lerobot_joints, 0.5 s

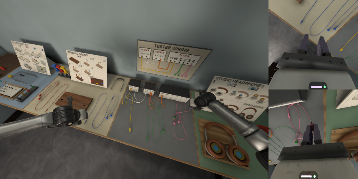R joints 46 60 -61 87 62 -72 39, 536 -460 77, 17 -7 -98, -24 -97 3, 8. L joints 90 69 -111 130 -123 70 -96, 423 322 179, 30 7 -95, 26 -97 1, 30. Torso joints 396. Base. Head 0 54. Camera 233 0 735, 58 0 -81, 0 -100 0
{"right_j1.pos": 46.5, "right_j2.pos": 59.9, "right_j3.pos": -61.0, "right_j4.pos": 86.7, "right_j5.pos": 61.9, "right_j6.pos": -72.0, "right_j7.pos": 39.1, "right_grip.pos": 9, "left_j1.pos": 89.6, "left_j2.pos": 68.8, "left_j3.pos": -110.9, "left_j4.pos": 129.8, "left_j5.pos": -122.7, "left_j6.pos": 70.3, "left_j7.pos": -96.3, "left_grip.pos": 32, "t1.pos": 395.9, "forward.pos": 0.0, "left.pos": 0.0, "turn_left.pos": 0.0, "pan.pos": 0.0, "tilt.pos": 54.4}

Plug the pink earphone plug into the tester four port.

{"right_j1.pos": 46.2, "right_j2.pos": 60.4, "right_j3.pos": -60.7, "right_j4.pos": 86.1, "right_j5.pos": 62.1, "right_j6.pos": -71.8, "right_j7.pos": 39.7, "right_grip.pos": 0, "left_j1.pos": 89.6, "left_j2.pos": 68.8, "left_j3.pos": -110.9, "left_j4.pos": 129.8, "left_j5.pos": -122.7, "left_j6.pos": 70.3, "left_j7.pos": -96.3, "left_grip.pos": 32, "t1.pos": 395.9, "forward.pos": 0.1, "left.pos": 0.0, "turn_left.pos": 0.0, "pan.pos": -0.1, "tilt.pos": 54.4}
